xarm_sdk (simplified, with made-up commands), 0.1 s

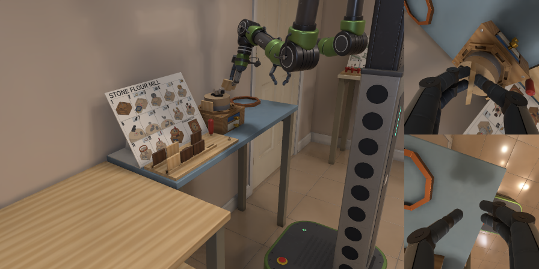R 435 -357 962, 0 0 -100, -93 -38 0, 26, tips 0 -22 146, 12 20 147, -12 21 147. L 482 32 1040, 46 -20 -86, -50 75 -44, 3, tips 0 11 145, 12 -9 147, -12 -10 146. Base. Camera -306 1272 1387, 57 -73 -38, -79 -61 -3
right.set_servo_cartesian([435.4, -356.9, 962.0, 180.0, -0.2, -67.8])
right.set_gripper_position(172)
right.move_thumb(0.0, -21.9, 145.7)
right.move_index(11.5, 20.4, 146.5)
right.move_middle(-11.5, 21.0, 146.7)
left.set_servo_cartesian([481.5, 31.6, 1039.9, -153.0, 14.3, -139.3])
left.set_gripper_position(23)
left.move_thumb(0.0, 10.8, 145.0)
left.move_index(11.5, -9.1, 146.7)
left.move_middle(-11.5, -10.3, 146.4)
base.move(0.0, 0.0, 0.0)

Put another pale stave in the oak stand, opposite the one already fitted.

right.set_servo_cartesian([435.4, -357.0, 961.9, 180.0, -0.2, -67.8])
right.set_gripper_position(174)
right.move_thumb(0.0, -22.5, 145.2)
right.move_index(11.5, 20.7, 146.6)
right.move_middle(-11.5, 21.5, 146.8)
left.set_servo_cartesian([499.8, -7.7, 1037.4, -171.9, 14.1, -172.0])
left.set_gripper_position(0)
left.move_thumb(0.0, 2.7, 141.4)
left.move_index(11.5, -1.0, 143.6)
left.move_middle(-11.5, -3.7, 143.7)
base.move(-0.1, 0.1, 0.0)
